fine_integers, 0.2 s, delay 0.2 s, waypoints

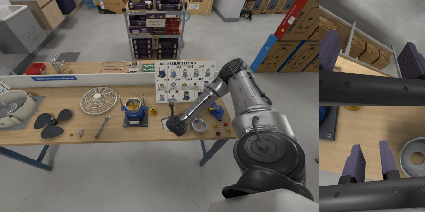R 353 -468 113, 49 -47 -73, -69 -72 -1, 26. L 580 193 589, 1 -2 -100, -56 -83 1, 94. Base. Head -62 52. Camera 195 -66 806, 29 -54 -79, -88 -47 0
35319,-46762,11341,25039,-10076,9860,2618,57981,19331,58900,29875,-9067,320,9400,0,0,0,-10860,9115

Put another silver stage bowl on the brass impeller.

30011,-49558,7741,25560,-9463,9804,2618,57992,19341,58850,29884,-9070,319,9400,3,5,-1,-10858,9115
